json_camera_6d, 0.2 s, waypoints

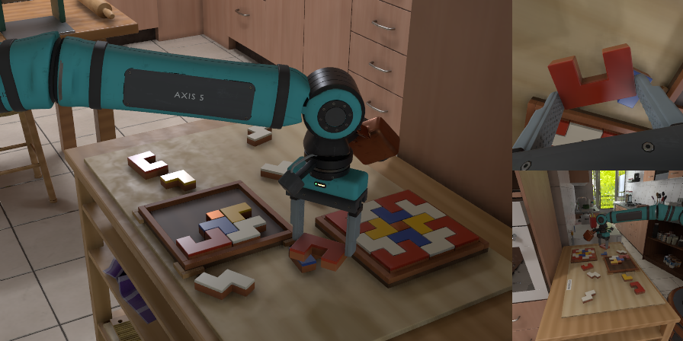R 103 105 1141, 0 88 47, -87 -23 43, 76. Camera 704, 0 -88 -47
{"arm": {"position": [0.103, 0.105, 1.141], "rotation": [-0.485, 0.408, -0.773, -0.875, -0.229, 0.427], "gripper": 0.076}}

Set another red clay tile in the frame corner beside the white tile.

{"arm": {"position": [0.029, 0.055, 1.254], "rotation": [-0.852, 0.246, -0.463, -0.524, -0.403, 0.750], "gripper": 0.069}}
